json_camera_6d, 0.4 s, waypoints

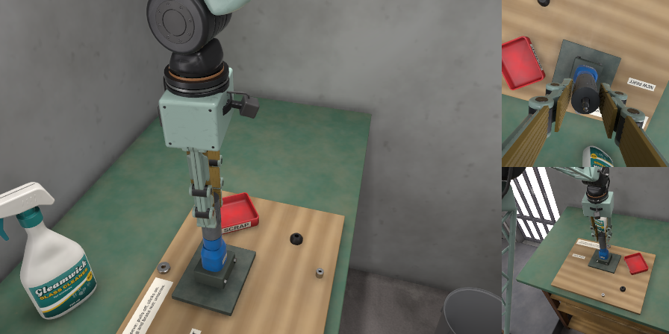R -74 69 722, 1 79 62, -15 61 -78, 42. Camera 727, 0 -78 -62
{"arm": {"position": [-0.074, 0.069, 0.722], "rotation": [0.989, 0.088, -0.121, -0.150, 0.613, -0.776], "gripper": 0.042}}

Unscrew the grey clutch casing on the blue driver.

{"arm": {"position": [-0.074, 0.069, 0.722], "rotation": [0.905, -0.267, 0.330, 0.424, 0.559, -0.712], "gripper": 0.026}}
